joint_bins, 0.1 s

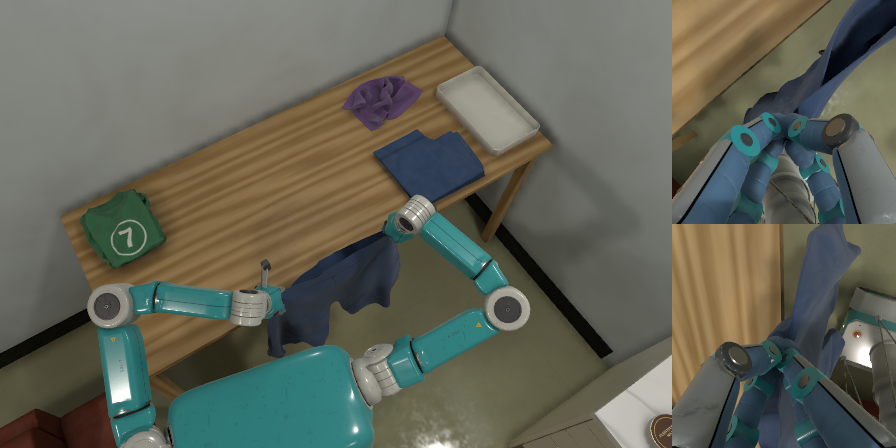R joints 37 113 -16 115 113 -80 -118, 384 -442 1051, 29 6 -96, -81 55 -21, 0, tips 0 -5 124, 1 0 126, 0 7 128, -10 0 126. L joints 114 24 -63 114 -94 84 47, 312 -92 1053, 36 -31 -88, 24 -88 41, 0, tips 0 6 122, 4 0 125, 0 -6 125, -10 0 119. Torso joints 363. Base. Camera -195 -81 2351, 45 -15 -88, -33 -95 0

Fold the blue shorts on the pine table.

125 129 122 132 125 138 129 0 128 128 128 128 128 128 128 128 128 128 128 128 124 126 123 131 121 125 132 0 128 128 128 128 128 128 128 128 128 128 128 128 128 128 128 128
